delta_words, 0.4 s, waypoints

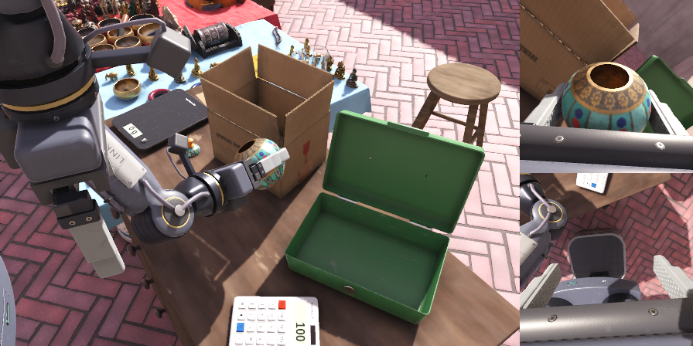R -152 286 248, 0 100 0, 31 0 -95, 110. L -15 506 539, 62 25 75, 70 -60 -38, 87. Camera 1456, -3 70 71, 100 4 0

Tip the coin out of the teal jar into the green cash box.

R right 0 L right 78 up 26 near 54 tipnear 12 cw 2 tipright 22 close 10
